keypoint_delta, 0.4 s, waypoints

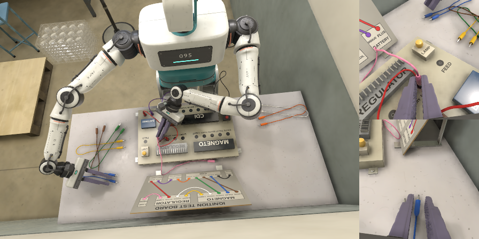R -432 969 76, 71 68 -18, -25 0 -97, 22. L -179 948 284, -43 70 -56, -79 0 61, 10. Base. Camera 1017, -8 93 36, 100 9 0

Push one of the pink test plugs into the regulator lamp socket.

R500500500 L499510500510503496495503508 B500500500
